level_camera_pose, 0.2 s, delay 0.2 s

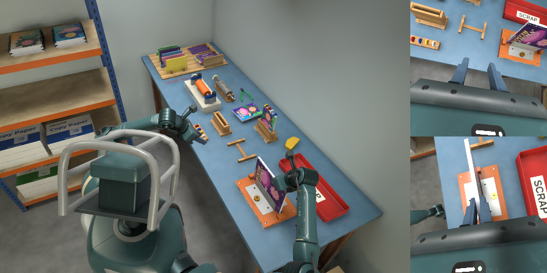R 282 909 663, -24 81 53, 91 0 41, 8. L -14 841 832, 59 76 27, 42 0 -91, 41. Base. Camera 1898, 0 71 71, 100 0 0
R570727416476581553591500541008 L497710458559576527542500409041 B500500500

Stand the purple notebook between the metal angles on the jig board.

R570730415476581553591500541000 L496710458
